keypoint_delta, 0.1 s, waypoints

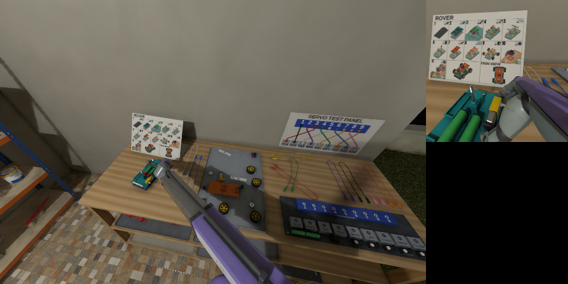R -357 827 703, -56 79 25, 40 -1 92, 47, tips 15 2 122, 15 93 122, 6 36 85, -8 30 73, -18 31 66. Base. Camera 1679, 0 65 76, 100 0 0

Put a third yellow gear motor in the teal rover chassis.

R499479500503501505498501493t500505500i500495501m500501502r500501504l500502504 B500500500
